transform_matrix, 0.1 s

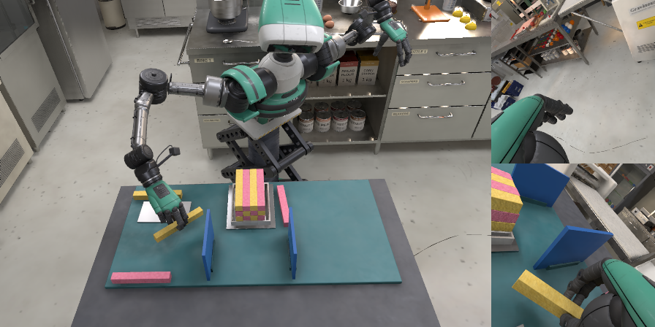R 303 -656 71, 14 0 -99, 99 -4 14, 15, tips 15 32 124, 24 62 125, 6 62 125, -10 42 56, -22 42 51. L 337 312 249, 0 0 -100, -100 0 0, 96, tips 15 12 123, 21 -106 124, 4 -106 125, -13 -107 122, -28 -104 102. Base. Camera 1005 -956 933, -58 47 -66, 66 75 -5
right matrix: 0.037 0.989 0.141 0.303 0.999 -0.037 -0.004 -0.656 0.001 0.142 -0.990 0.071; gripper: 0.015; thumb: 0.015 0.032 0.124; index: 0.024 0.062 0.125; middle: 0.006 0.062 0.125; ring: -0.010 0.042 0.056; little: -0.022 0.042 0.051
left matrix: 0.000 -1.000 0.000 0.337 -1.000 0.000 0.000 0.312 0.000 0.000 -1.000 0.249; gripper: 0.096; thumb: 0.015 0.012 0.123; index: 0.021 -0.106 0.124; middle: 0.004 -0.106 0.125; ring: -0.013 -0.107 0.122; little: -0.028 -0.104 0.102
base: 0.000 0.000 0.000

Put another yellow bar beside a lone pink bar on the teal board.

right matrix: 0.193 0.973 0.127 0.306 0.981 -0.191 -0.030 -0.684 -0.005 0.131 -0.991 0.074; gripper: 0.000; thumb: 0.016 0.042 0.121; index: 0.023 0.057 0.123; middle: 0.006 0.058 0.124; ring: -0.011 0.042 0.057; little: -0.021 0.042 0.052
